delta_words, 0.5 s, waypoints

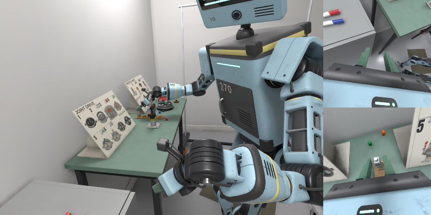R -216 477 1380, -75 64 15, 21 1 98, 32. L -22 381 430, -46 71 53, 75 0 66, 41. Base. Camera 1354, -2 33 94, 100 7 0

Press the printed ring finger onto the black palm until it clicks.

R down 9 tipaway 0 close 32 L right 0 B500500500
